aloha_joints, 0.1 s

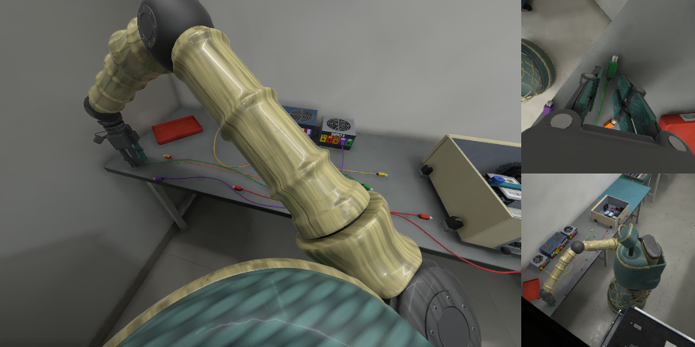R joints 123 -14 30 66 -21 -60 -34, 849 180 34, -1 0 -100, 96 -29 -1, 29. Torso joints 479. Base. Head -27 46. Camera 122 -36 528, 62 -31 -72, -45 -89 0
[2.155, -0.236, 0.528, 1.156, -0.359, -1.046, -0.596, 0.25, 0.479, 0.000, 0.000, 0.000, -0.469, 0.810]

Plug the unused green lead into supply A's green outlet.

[2.149, -0.237, 0.524, 1.165, -0.362, -1.029, -0.594, 0.25, 0.479, 0.000, 0.000, 0.000, -0.466, 0.810]
